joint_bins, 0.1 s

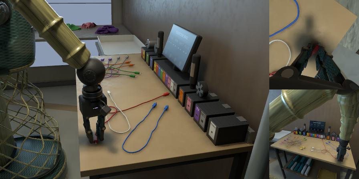R joints 156 53 -25 104 -53 -38 69, 532 -701 22, 0 0 -100, -96 -30 0, 23. Torso joints 660. Base. Camera 565 -1401 523, 13 89 -43, 99 -13 2

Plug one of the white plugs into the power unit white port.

128 128 128 128 128 128 128 52 128 128 128 128
